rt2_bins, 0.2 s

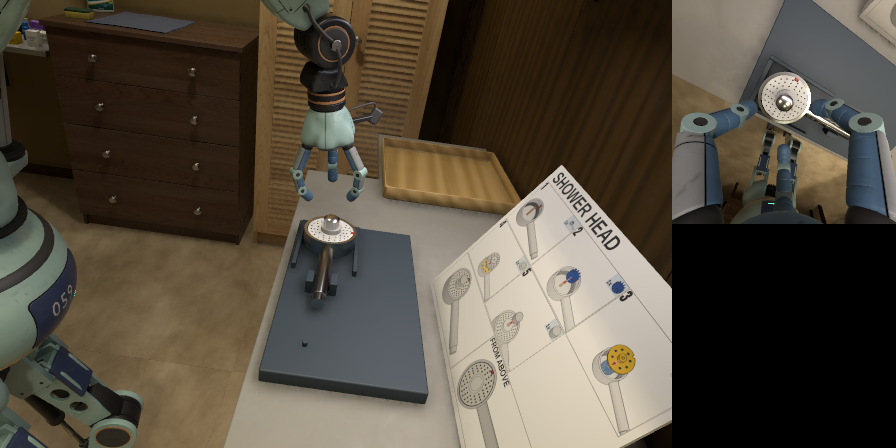R 485 139 149, 15 4 -99, -17 -98 -7, 69, tips 0 -43 147, 37 21 146, -37 21 147. Base. Camera 379 -595 521, 14 84 -52, 99 -10 12

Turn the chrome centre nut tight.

0 116 124 153 136 101 128 129 128 128 128 128 128 128 128 128 128 128 128 128
